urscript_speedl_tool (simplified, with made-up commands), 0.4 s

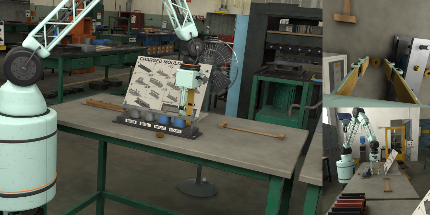R 144 454 1684, 0 100 0, -46 0 -89, 60. Base. Camera 481, 2 23 97, 100 -8 0

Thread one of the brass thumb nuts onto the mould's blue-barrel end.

speedl(in_tool([0.000, 0.000, 0.000, 0.00, 0.00, 0.00]), a=5)
rq_move(221)
set_base([0.000, 0.000, 0.000])
